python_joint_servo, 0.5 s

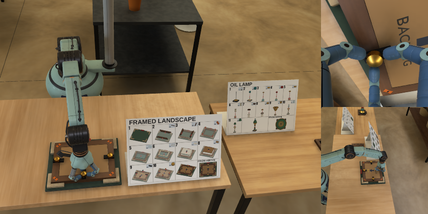R joints -5 53 51 -1 67 -127, 649 60 43, 0 0 -100, -68 74 0, 29, tips 0 -23 133, 20 11 132, -19 11 132. Torso joints 266. Base. Camera 1521 153 1221, -72 18 -67, 16 98 8
arm.servo_j([-0.089, 0.933, 0.895, -0.013, 1.173, -2.221])
arm.gripper.move(0.029)
arm.move_thumb(0.000, -0.023, 0.133)
arm.move_index(0.020, 0.011, 0.132)
arm.move_middle(-0.019, 0.011, 0.132)
torso.move(0.266)
base.move(0.000, 0.000, 0.000)

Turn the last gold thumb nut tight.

arm.servo_j([-0.091, 0.931, 0.898, -0.015, 1.172, -2.842])
arm.gripper.move(0.018)
arm.move_thumb(0.000, -0.020, 0.132)
arm.move_index(0.013, 0.008, 0.132)
arm.move_middle(-0.013, 0.008, 0.133)
